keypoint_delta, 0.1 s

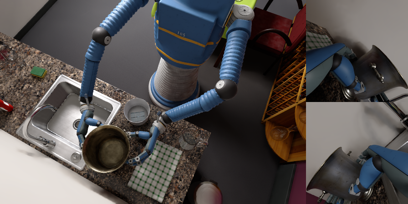R -311 1189 215, 78 3 -63, -63 0 -78, 124, tips 26 1 198, 37 152 199, 7 150 199, -22 144 194. L -148 1189 174, -98 4 -20, -20 0 98, 124, tips 26 0 198, 37 -151 199, 7 -149 200, -22 -147 194. Camera 2220, 0 93 37, 100 -1 0

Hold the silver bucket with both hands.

R505500497492500492514500513t500505500i500494501m500497500r500500500 L493500502505500488495500517t500493501i500505501m500502501r500502500
